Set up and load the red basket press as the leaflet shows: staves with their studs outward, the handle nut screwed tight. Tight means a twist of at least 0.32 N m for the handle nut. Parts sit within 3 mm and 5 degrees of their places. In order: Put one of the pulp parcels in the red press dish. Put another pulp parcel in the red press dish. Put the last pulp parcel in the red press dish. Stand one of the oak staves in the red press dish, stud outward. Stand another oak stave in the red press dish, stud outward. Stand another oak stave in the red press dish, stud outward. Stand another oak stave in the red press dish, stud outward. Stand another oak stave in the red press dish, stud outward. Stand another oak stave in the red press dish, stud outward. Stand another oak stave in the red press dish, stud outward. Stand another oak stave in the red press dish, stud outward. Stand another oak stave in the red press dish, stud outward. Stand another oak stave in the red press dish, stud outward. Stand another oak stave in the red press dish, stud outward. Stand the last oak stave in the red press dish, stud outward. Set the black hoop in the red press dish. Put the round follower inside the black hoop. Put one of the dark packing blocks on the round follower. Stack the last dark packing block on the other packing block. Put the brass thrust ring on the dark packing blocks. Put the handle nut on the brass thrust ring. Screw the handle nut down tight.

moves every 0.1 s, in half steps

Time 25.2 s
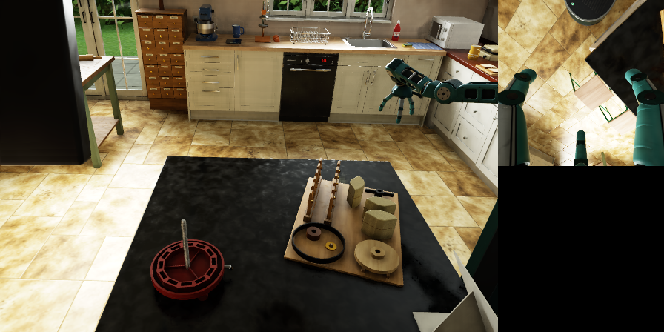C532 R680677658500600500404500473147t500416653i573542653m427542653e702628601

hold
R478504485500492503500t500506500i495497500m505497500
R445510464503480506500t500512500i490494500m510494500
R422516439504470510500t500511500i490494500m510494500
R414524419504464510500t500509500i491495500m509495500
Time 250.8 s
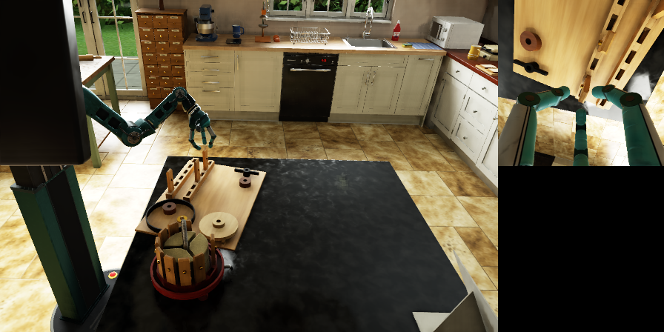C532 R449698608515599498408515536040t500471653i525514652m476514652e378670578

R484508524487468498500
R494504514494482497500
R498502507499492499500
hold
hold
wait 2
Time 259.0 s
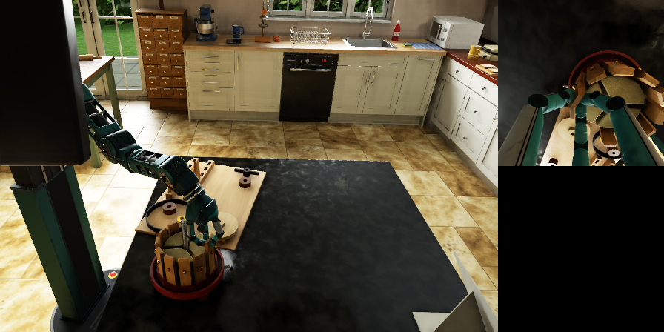C532 R469691447508600496408509539005t500481653i506503649m494503648e397641498

Ri474483475m525483476
Ri474483475m525483476
Ri474483475m525483476
R500504503503500500500i474483475m525483476
R500508506504500501500i474483475m525483476
R500510503503500503500i474483475m525483476
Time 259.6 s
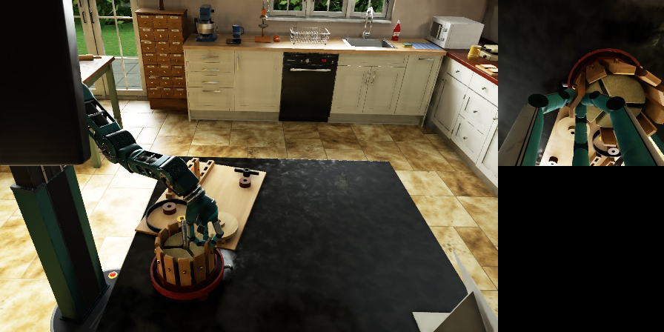C532 R469693447507600497408508539005t500481653i506503649m494503648e397641498

R500510500i474483475m525483476
R500510500i474483475m525483476
R500512500i474483475m525483476
R499512501i474483475m525483476
R499512501i474483475m525483476
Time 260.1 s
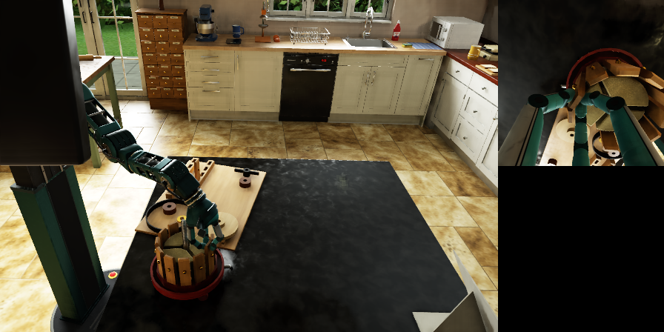C532 R469696447507600498408507539005t500481653i506503649m494503648e398640498

R500512500i474483475m525483476
R500512500i474483475m525483476
R500510500i474483475m525483476
R499510501i474483475m525483476
R500508500i474483475m525483476
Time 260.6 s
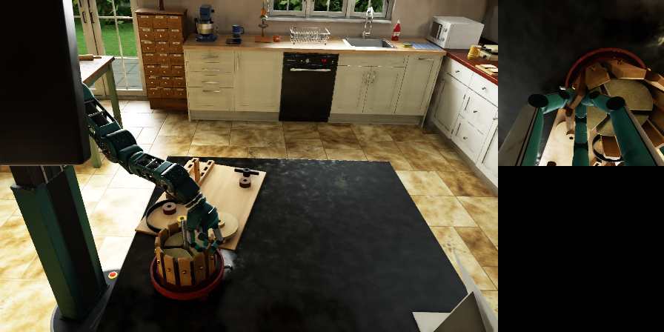C532 R469698447507600497408507539005t500481653i506503649m494503648e397641498

Ri474483475m525483476
Ri474483475m525483476
Ri474483475m525483476
Rt500532481i475484477m524483478
Rt500517493i487491491m512491491
Rt500499500i500500501m500500501
Ri501501500m499501500
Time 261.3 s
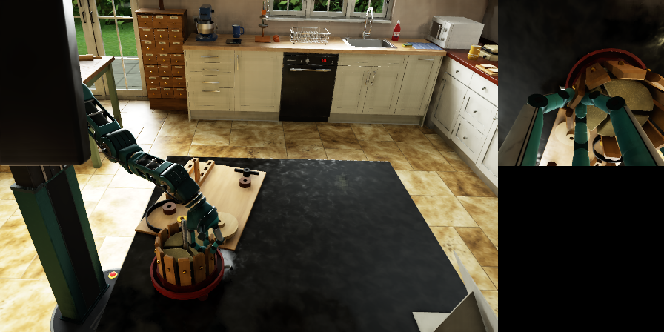C532 R469698447507600497408508539007t500479654i507504650m494504649e398640498

Rt500499500i501501500m499501500
Rt500499499i502501499m498501499
Rt500498499i502501499m497501499
Rt500492499i513507501m488507502
Rt500493499i514508502m487508503
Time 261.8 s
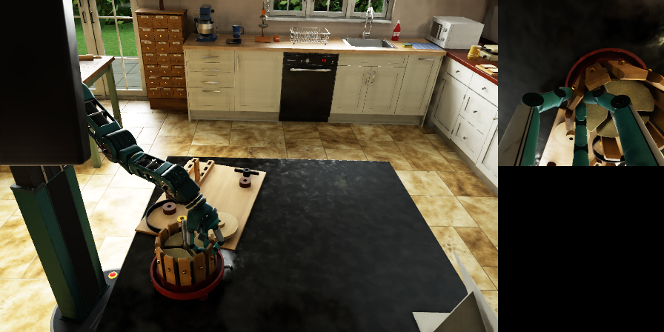C532 R469699447507600498408507539022t500473653i514508650m486508650e398640498

Rt500497499
Rt500502500i506503502m494503502
hold
Rm498501501
hold
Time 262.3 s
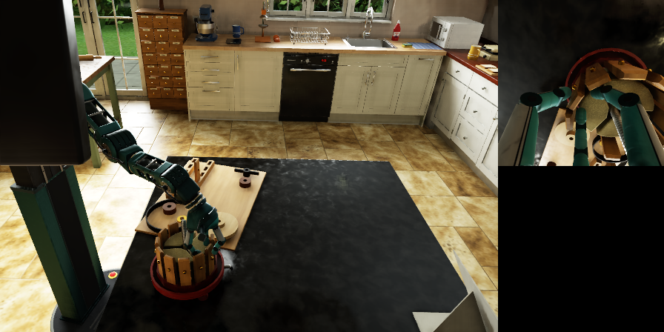C532 R469699447507600498408507539035t500473653i523513652m478513652e398640498

R500498500
R500478500
R500448500
R500446500
R499472501
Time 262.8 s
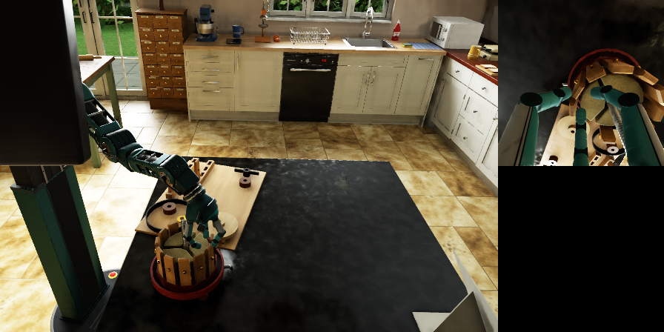C532 R469690447507600497408507539035t500474653i523513652m478513652e398640498

hold
hold
R503498509499498504500
R511482545488488522500t500494500i505503500m495503500
R517472589479478542500t500489500i510506500m490506500
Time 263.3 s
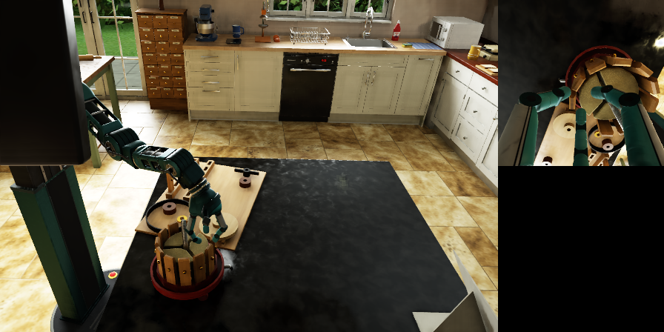C532 R469688453497600493406499534041t500470653i525514652m475514652e400640500

R519490621475468552500t500484500i514508500m486508500
R513522629478464552500t500487500i513507500m487507500
R509560613481462541500
R504590588483460525500
R500616555482464504500
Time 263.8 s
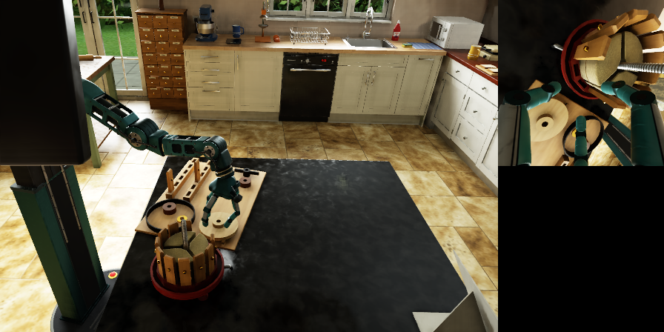C532 R472701480470590467405470505073t500455653i539522652m461522652e410641520

R502622531482468487500
R500596511488478484500
R497562503493490487500
R497534497
R499520496
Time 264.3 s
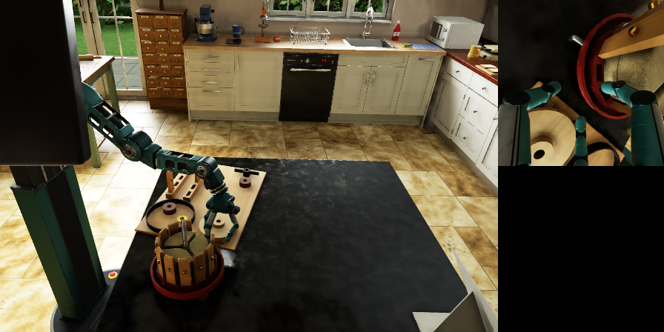C532 R471720482484589457402479495073t500455653i539523652m461523652e401656526

R500508497
hold
hold
R500500500
hold
hold
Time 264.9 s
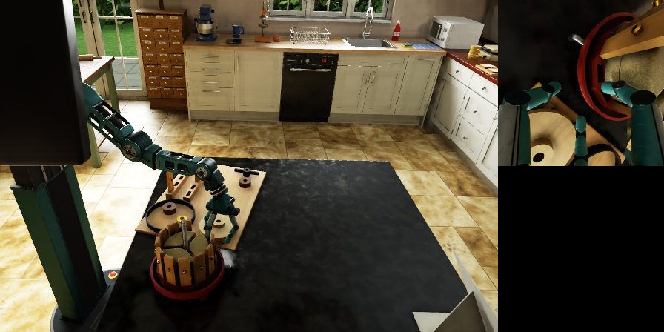C532 R471721482484589457402479495073t500455653i539523652m461523652e401656526

R496500493
R490500487
R490500487
R494498491
R494500494500498500500
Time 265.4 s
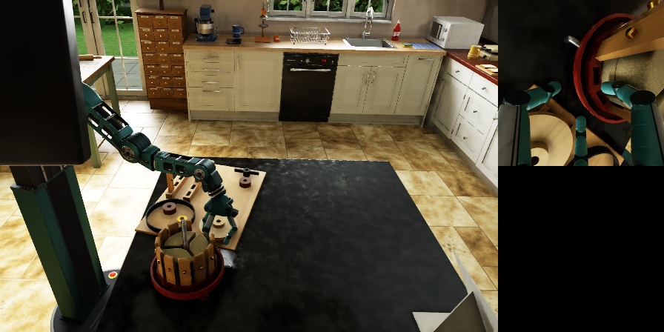C532 R470721480484589457402480495073t500455653i539522652m461523652e400657525

R494500494
R494502494500500500500
R497502494
Ri502501500
hold
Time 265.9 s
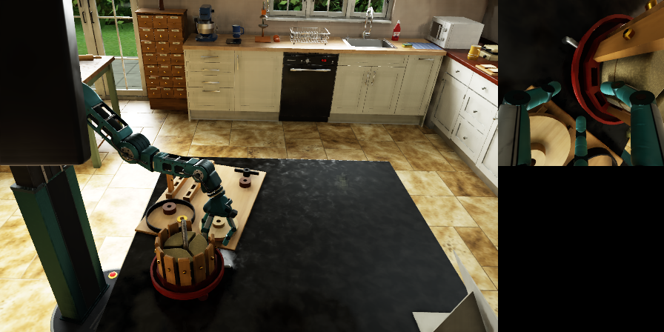C532 R469721479484589457402480494072t500455653i538522652m461523652e400658525

R499500499
Ri503502500
R501500501
R504500507
R510500513i503502501
R511498517i501500500
R508498511i499499500
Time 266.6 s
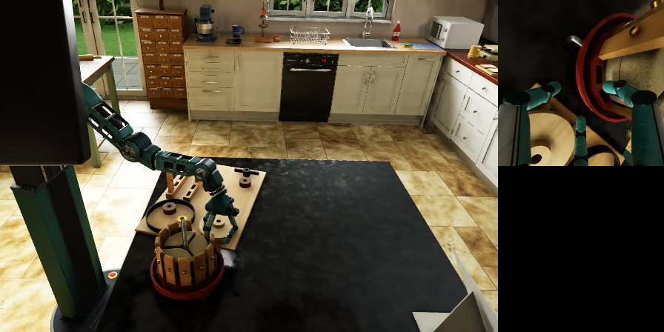C532 R471721482484589457402480494074t500455653i541524653m461523652e401657526

R504500504
R501500501
hold
hold
hold
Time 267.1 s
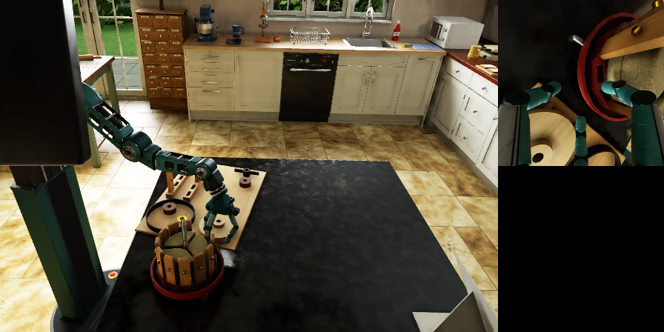C532 R471721482484589457402480494074t500455653i540523652m461523652e401656526

R498486544503492506500t500506500i495497500m505497500
R496472588505482511500t500512500i490494500m510494500
R489464616505476514500t500513500i490494500m510494500
R482464623505476517500t500506500i489494500m510494500
R477462625505476517500t500506500i495497500m504497500
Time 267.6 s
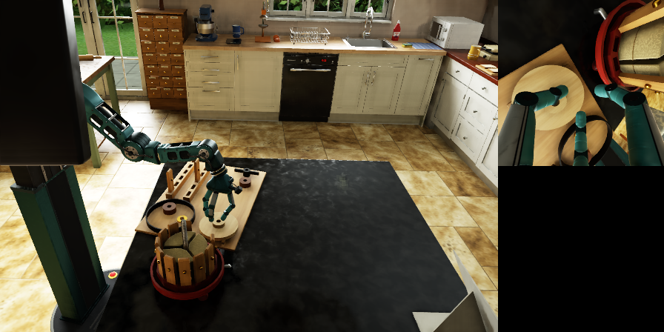C532 R469713506482589457407470476047t500468653i528516653m472516653e398662536

R471462623504478516500i496498500m504498500
R465460620505480514500t500507498i494497498m506497498
R460460617504482513500t500501500i498499500m502499500
R453460618503484511500t500499500
R448462616503486509500
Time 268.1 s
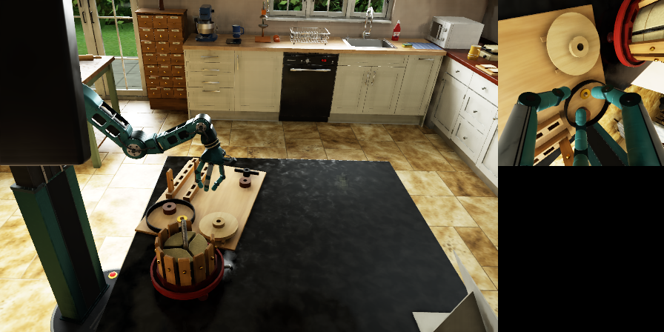C532 R459703537482588457416463460039t500472653i524514652m476514652e393667549

R448466619506486506500
R451474619507486504500
R455482621510482504500
R462490622511480503500
R469498624514478500500
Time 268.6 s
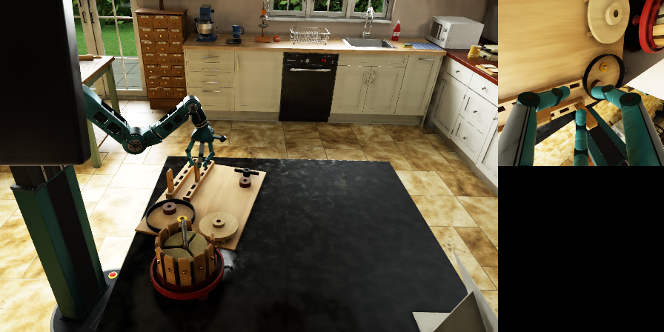C532 R448697569487591461425465444040t500471653i525514653m476514652e388670562

R475506616514478500500
R484508585513482499500
R493506548509490497500
R498504518
R500502503
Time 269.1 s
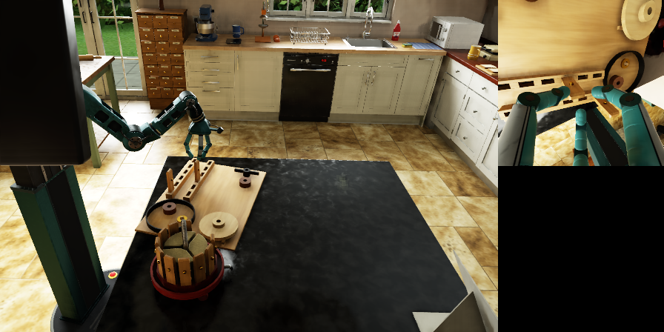C532 R445699585492594466431470434040t500471653i525514653m476514652e385670568

R500500497501500501500
R499500499
hold
hold
R500520500t500505500i496497500m504498500
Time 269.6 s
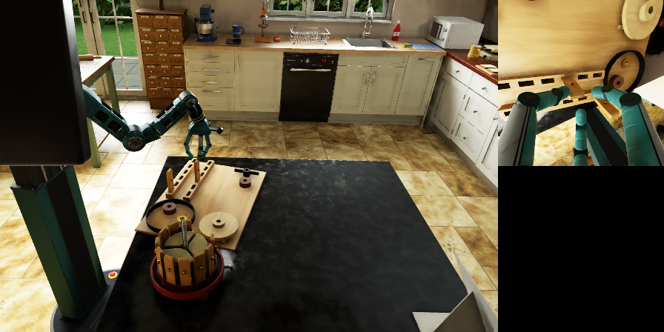C532 R445699585492594467431470433040t500471653i524514653m476514652e385670568

R499538499
R497542497t500505500i495497500m504498500
R499530499t500505500i495497500m504498500
R500520500t500505500i495497500m504498500
R501510501t500505500i495497500m504498500
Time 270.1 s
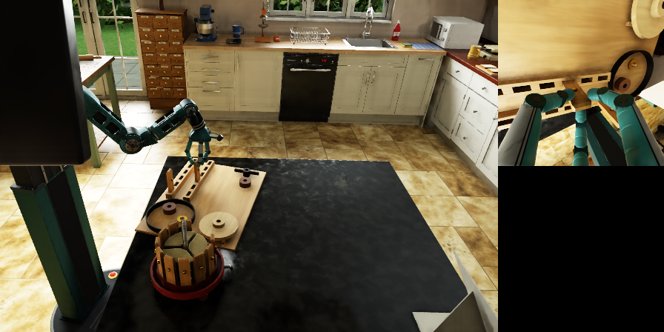C532 R445707585491594467431470434024t500480653i517510653m482511652e382672566

Rt500505500i495497500m504497500
Rt500505500i495497500m504497500
Rt500505500i495497500m504497500
Rt500506500i499500500m500500499
Rt500505497i492496496m508495496
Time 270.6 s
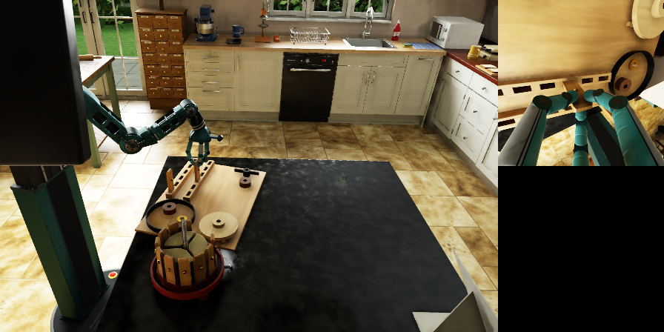C532 R445708585491594467431470433015t500487653i513507653m483510653e382672566

Rt500515491i479488486m522487486
Rt500523484i469482475m534481475
Rt500523484i470483474m537479470
R500498500t500519487m539478467
R501492499i472485476m538478469
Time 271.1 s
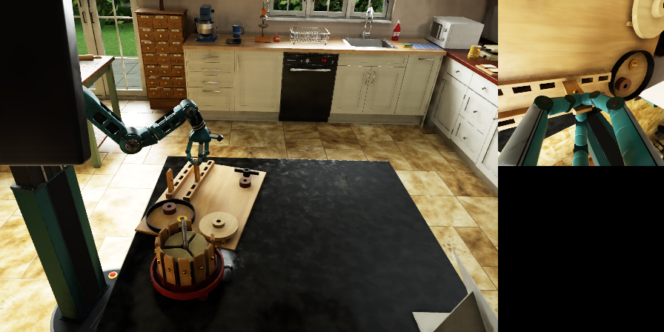C532 R445708585491594467432470434005t500493648i506504650m484509652e382672566

R501484499i472485476
R500474500t500520486i471484473m537479470
R500460500
R500452500
R500458500
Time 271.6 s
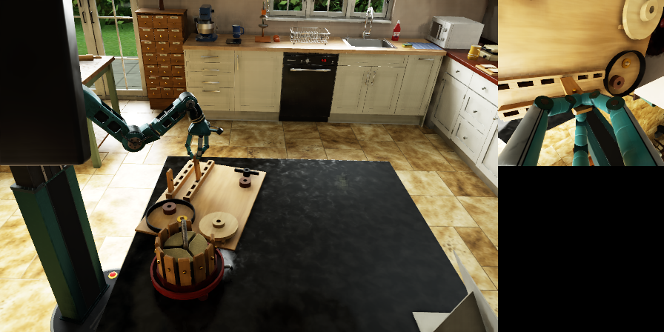C532 R445698585492594467431471433004t500494648i506503650m484509653e384670567

R500472500
R500486500
R500494500
hold
hold
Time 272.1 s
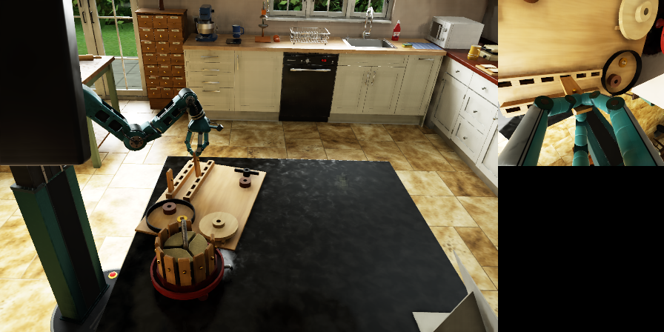C532 R445696585492594467431470433004t500494648i506503650m484509653e386669568

R525502459500492508500
R550502419501484516500
R563500392501478518500
R563498384501476516500
R559496379503476511500
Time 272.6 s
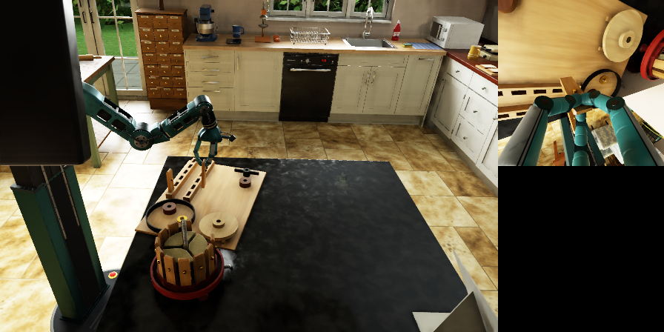C532 R458696561485593465448463423004t500494648i506503650m484509653e396663559

R552492381506476509500
R545486379507474504500
R540482378508474500500
R536482373507476499500
R533482373507476496500
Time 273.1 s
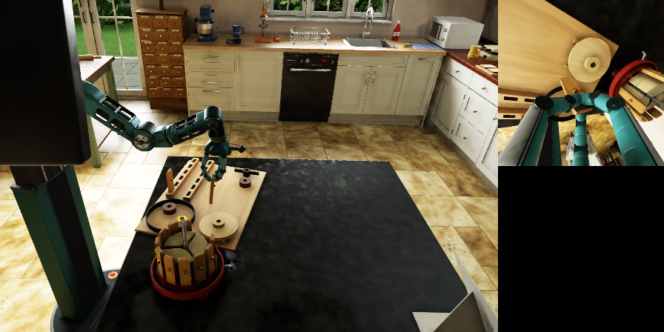C532 R469692529490594469467467411004t500494648i506503650m484509653e406654541

R529482372504474493500
R525482373503472492500
R521484372502470490500
R516486370499470490500
R509490369496468490500
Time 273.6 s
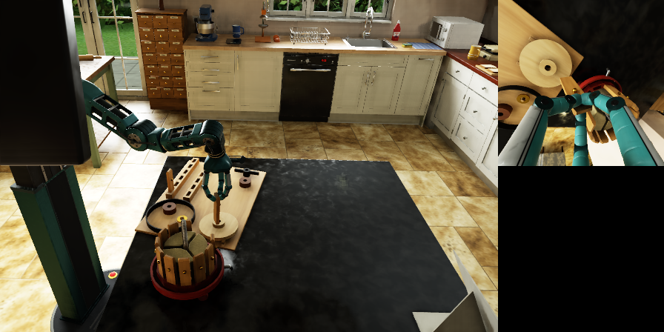C532 R475689498504595470487471405004t500494648i506503650m484509653e409643521

R504494371493466490500
R494502381492466491500
R485508398493470493500
R479514435496482496500
R478516466
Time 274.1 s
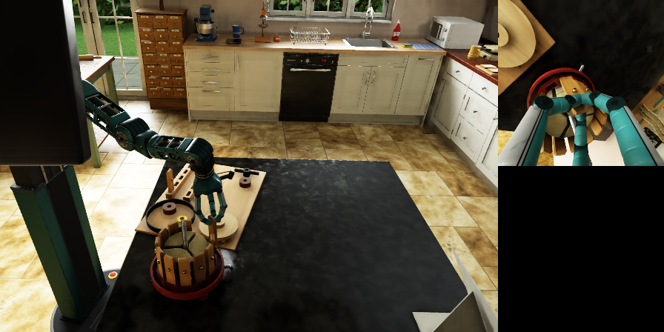C532 R472690470519593469510466406004t500494648i506503650m484509653e407634506

R482516487
R489510494497500500500
R496504499
hold
hold
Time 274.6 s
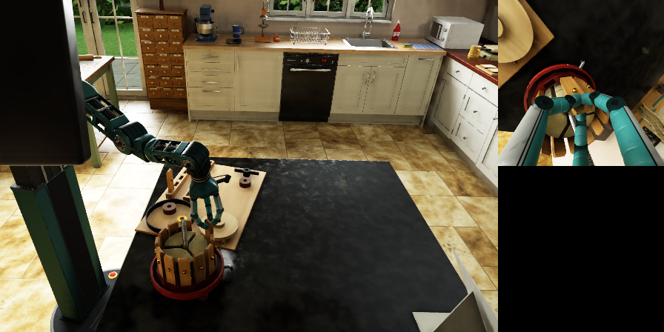C532 R470692468519593467510465407004t500494648i506503650m484509653e405637505

hold
hold
R499502501
R497508500501504501500
R496512499
R499510499
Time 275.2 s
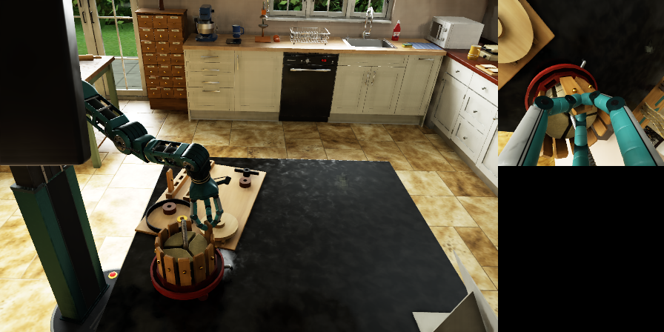C532 R470694468518593468508466406004t500494648i506503650m484509653e405637505

R500512500
R500512500
R500512500
R500510500
R500510500
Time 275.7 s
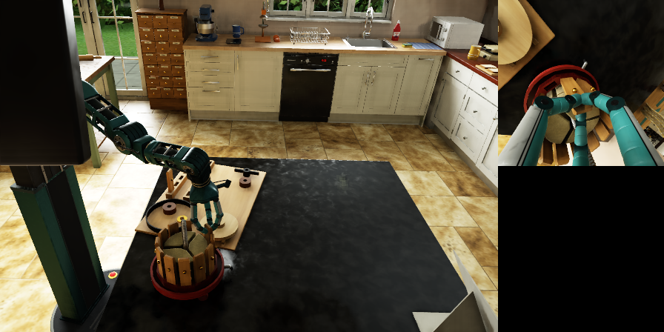C532 R470697468518593468508466406004t500494648i506503650m484509653e405637505

R500512500
R500512500
R500510500
R499510501
hold
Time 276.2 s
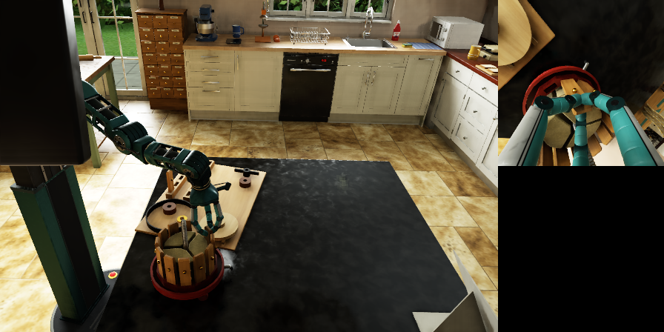C532 R470699468518593467508466406004t500494648i506503649m484509653e405637505

hold
R501500499
hold
hold
hold
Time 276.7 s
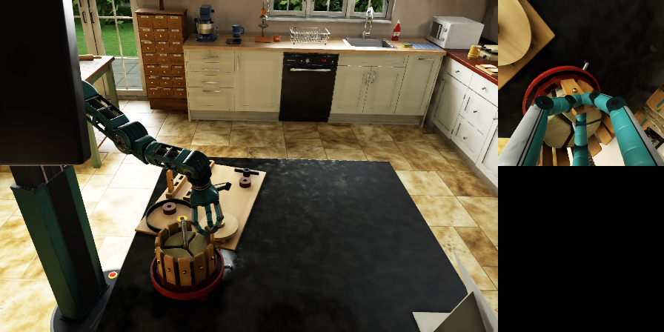C532 R470699468518593468508466406004t500494648i506503649m484509653e405637505

hold
Rt500518487i473484475m537479471
R500504500t500508494i483490486m527485482
R500506500t500490501i504502498m506496495
Rt500479504i518510503m493504500
Rt500477505i520512504m491505500
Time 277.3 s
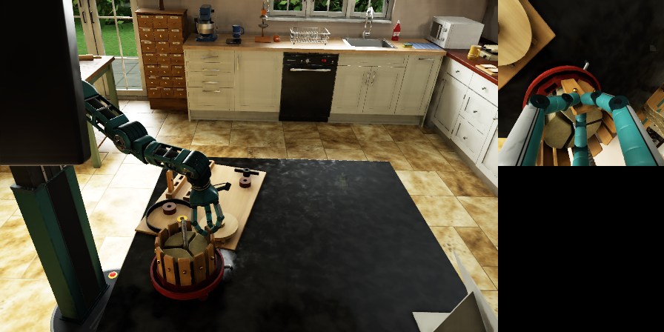C532 R470700468518593468508466406014t500485649i510506649m483510651e405637505

Rt500481504i520512504m490506501
Rt500494501i508505501m495503500
Rt500501500i501501500m499501500
hold
Ri498499500
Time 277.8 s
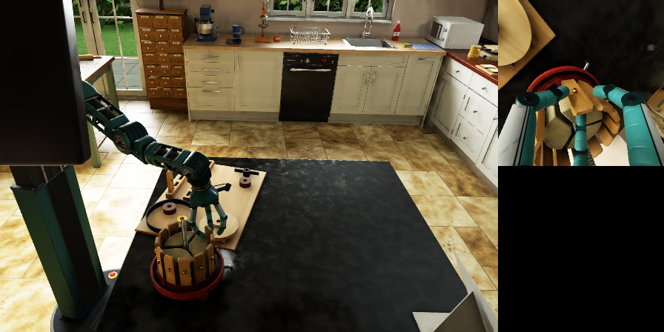C532 R470700468518593468508466406042t500471653i526515652m475515652e405637505

hold
hold
R500496500
R500486500
R499478501
R499474501
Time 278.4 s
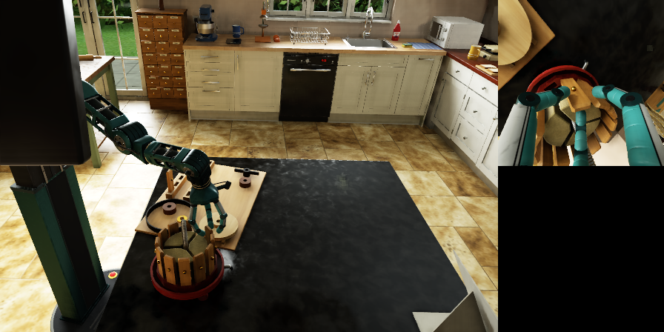C532 R470697468518593468508466406041t500471653i525515652m475515652e405637505

R500474500
R501476499497498500500
R501480499496496501500
R501486499494492500500
R504488499494488500500
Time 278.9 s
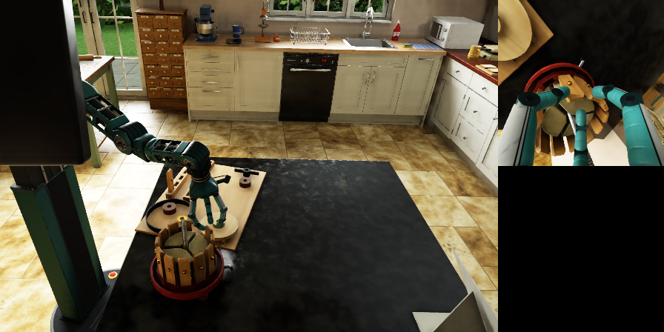C532 R470692468518592466510464407041t500471653i525515652m475515652e405637506

R504494501493486501500
R507496502492484500500
R511498506487474498500
R518498516483462500500
R529498533475440500500
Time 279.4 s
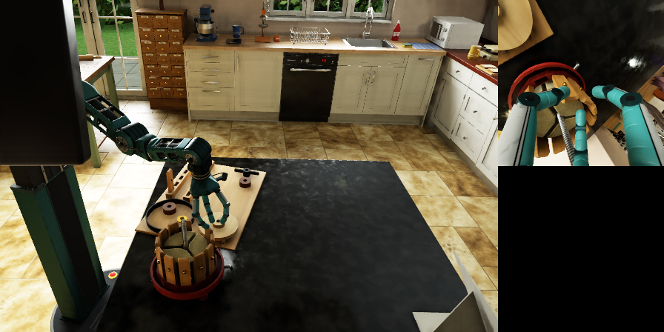C532 R472690468526589462527456414041t500471653i525515652m475515652e406639509

R537500550467420501500
R543496567463408502500
R544490580462404504500
R538484588459404506500
R531476592459406509500
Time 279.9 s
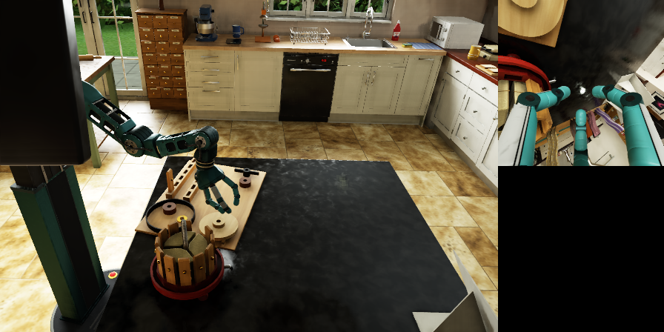C532 R484688487555577469576438481041t500471653i525515652m475515652e406649523

R521468599454408513500
R509462605452408516500
R492458610449410522500
R477458614449414525500
R457468617450420529500
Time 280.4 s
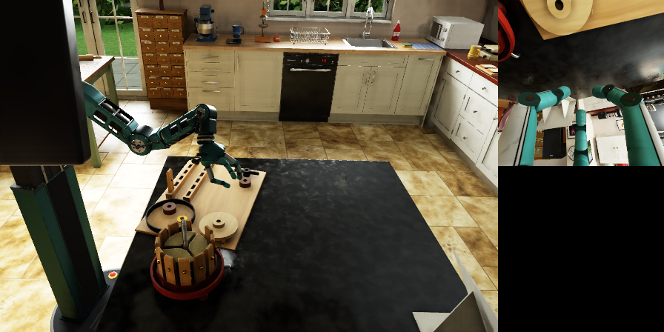C532 R485678515561577485564462567041t500471653i525515652m475515652e403658541

R441478615453424532500
R427494609458428535500
R418510602465432536500
R409524590471436536500
R405532583474436539500
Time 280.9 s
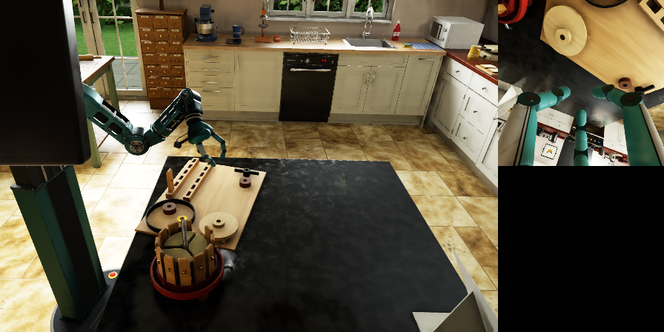C532 R465678543544589490512505599041t500471653i525515652m475515652e391668556

R398540576474432539500
R394546569472428541500
R391550557470422540500
R389550549467416540500
R388550536467410538500
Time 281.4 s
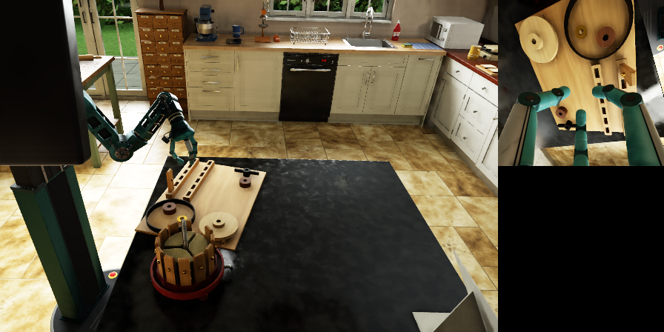C532 R437689560518597485443523579041t500471653i525515652m475515652e370679561

R395546526467412535500
R416536517473426526500
R440526510481444518500
R466516508490464513500
R481510507496480507500
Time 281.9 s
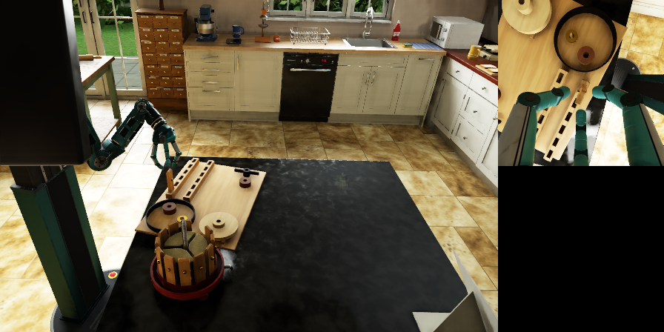C532 R417698564510595471406518527041t500471653i525515652m475515652e351685555

hold
hold
hold
hold
hold
R499522504t500504500i497498500m502499500
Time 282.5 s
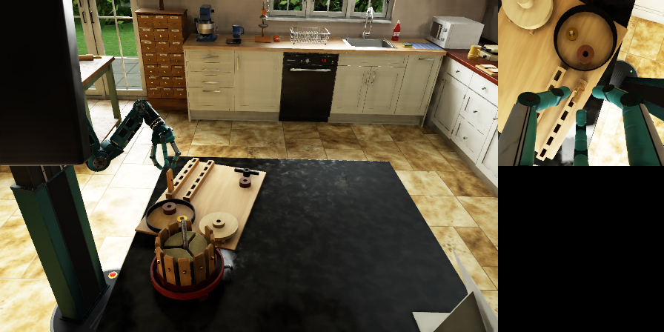C532 R416698565510595471404518524041t500471653i525515652m475515652e350686554

R498542507499502501500t500505500i496498500m504498500
R497544506t500505500i496498500
R499532501t500505500i496497500m504498500
R500520500t500505500i496498500m504498500
R500512500t500505500i496497500m504498500
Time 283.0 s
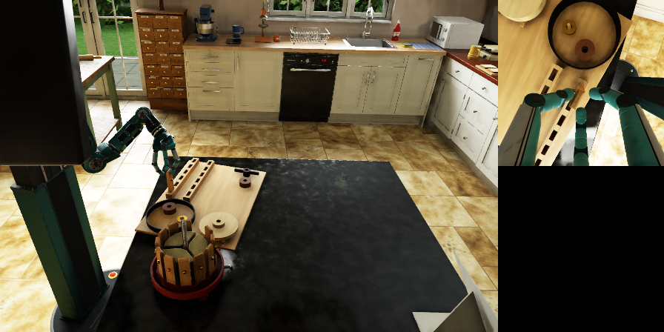C532 R415707566509595470405517525028t500479653i520511653m480512652e347686552

Rt500505500i496497500m504498500
Rt500505500i496497500m504498500
Rt500505500i495497500m504498500
Rt500502499i498499499m501499499
Rt500512493i485491491m514492492
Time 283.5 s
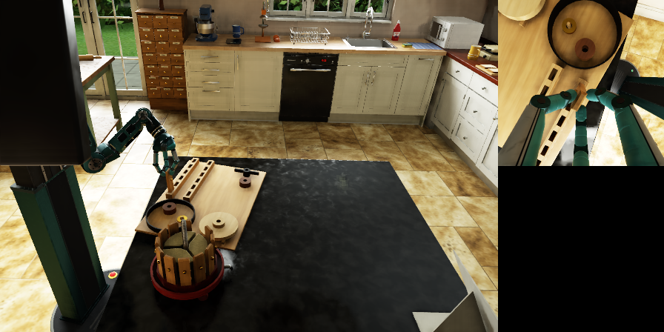C532 R415708566509595470405517525019t500483653i515509653m483510652e346686552

Rt500523486i473484480m527484481
Rt500530480i467481473m533481474
Rt500531479i470482474m528484478
R501496499500500500500t500533479i478487482m521487483
R501492499i481488485m517489487
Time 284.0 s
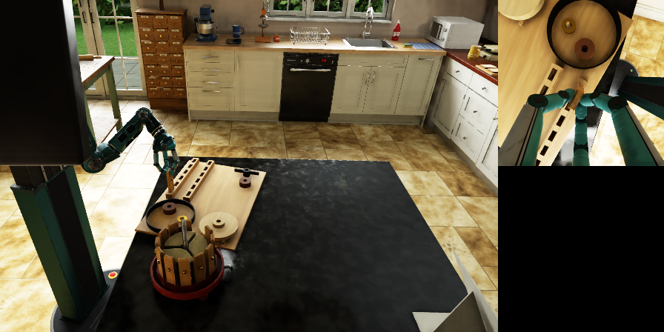C532 R415707565509595470404516524005t500481653i506503647m494503647e347686552

R503484500i482487485m517488487
R501474501t500534478i482486485m516487487
R500460500i483486485m516487487
R500452500i483485485m515486487
R501458499t500535477i484485485m515486487
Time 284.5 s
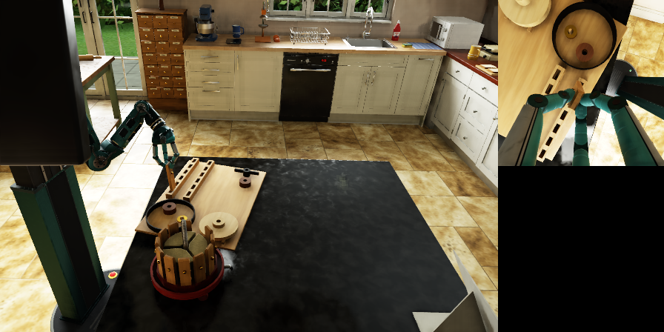C532 R415698566509595470405517524005t500481653i506503647m494503647e350686555

R500472500i485485486m522487481
R500486500i486484487m521486481
Ri486484487m521486480
Ri487484487m521485480
Ri487484487m521484480
Ri488484488m520484480
Ri488484489m520484480
